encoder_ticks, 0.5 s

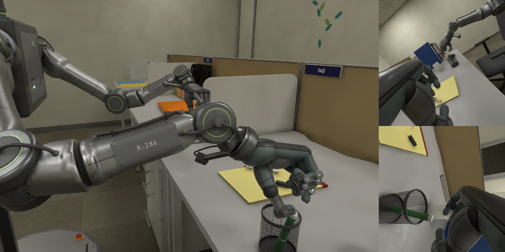R joints 19 61 81 42 -50 -28, 693 -753 141, 27 -57 -78, 94 32 9, 20, tips 20 30 128, 20 83 129, 8 52 88, -12 48 79, -25 46 71. L joints 55 -6 65 58 -84 -53, 714 -142 172, 0 -42 -91, -8 90 -42, 27, tips 19 -25 128, 20 -87 129, 8 -52 88, -12 -48 78, -25 -47 71. Torso joints 666. Camera 347 -1085 437, 32 90 -29, 94 -34 -1
2263,2742,2966,2527,1480,1725,20,20,30,128,20,83,129,8,52,88,-12,48,79,-25,46,71,2679,1980,2784,2706,1096,1442,27,19,-25,128,20,-87,129,8,-52,88,-12,-48,78,-25,-47,71,666

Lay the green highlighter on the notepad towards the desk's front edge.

2248,2705,2964,2489,1501,1730,13,20,34,128,20,77,129,7,51,89,-12,47,79,-25,46,71,2679,1980,2784,2706,1096,1442,27,19,-25,128,19,-87,129,8,-52,88,-12,-48,78,-26,-47,70,666
